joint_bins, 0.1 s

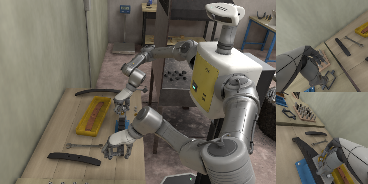R joints 29 65 -40 129 -137 66 -137, 471 -205 148, 0 0 -100, 93 37 0, 7, tips 17 35 122, 18 68 123, 7 48 70, -11 45 62. L joints 73 72 -95 139 30 -63 92, 541 195 233, 0 0 -100, -98 18 0, 50, tips 13 -17 134, 26 -84 135, 7 -84 135, -11 -44 72. Torso joints 814. Base. Camera 623 850 939, -19 -83 -52, -98 19 5

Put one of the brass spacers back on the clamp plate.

127 128 127 128 127 127 128 0 128 128 128 128 128 128 128 128 128 128 128 128 128 128 128 128 128 128 128 124 128 128 128 128 128 128 128 128 128 128 128 128 128 128 128 128
